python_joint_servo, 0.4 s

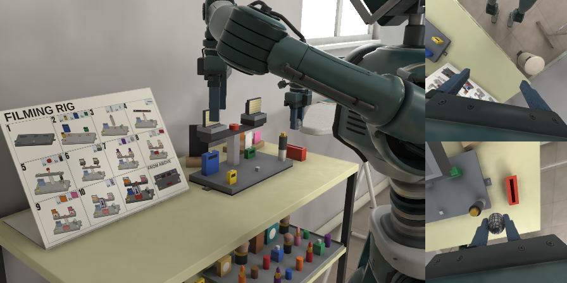R joints 86 118 -91 104 -89 85 20, 210 -602 149, 0 0 -100, -55 -84 0, 32. L joints 113 12 -90 88 -67 96 -103, 416 -12 324, 0 0 -100, 0 100 0, 110. Torso joints 490. Base. Camera 296 927 534, 13 -95 -29, -99 -14 1
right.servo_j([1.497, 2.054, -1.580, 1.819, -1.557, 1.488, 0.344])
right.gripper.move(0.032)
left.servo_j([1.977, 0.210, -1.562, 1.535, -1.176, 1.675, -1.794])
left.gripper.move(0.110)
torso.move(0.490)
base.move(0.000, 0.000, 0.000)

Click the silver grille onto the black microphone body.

right.servo_j([1.470, 1.936, -1.544, 1.837, -1.553, 1.495, 0.466])
right.gripper.move(0.024)
left.servo_j([1.977, 0.210, -1.562, 1.536, -1.176, 1.675, -1.793])
